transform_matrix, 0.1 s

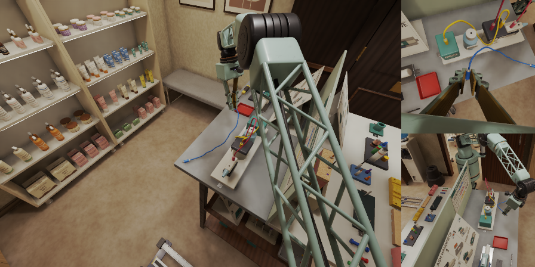R 802 554 166, -15 -31 -94, -91 42 1, 13. Base. Camera 45 255 808, 55 38 -74, 57 -82 0
matrix: -0.396 -0.905 -0.154 0.802 -0.849 0.424 -0.315 0.554 0.350 0.006 -0.937 0.166; gripper: 0.013
base: 0.000 0.000 0.000

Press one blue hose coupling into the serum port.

matrix: -0.275 -0.950 -0.148 0.789 -0.840 0.312 -0.444 0.543 0.468 0.002 -0.884 0.173; gripper: 0.000
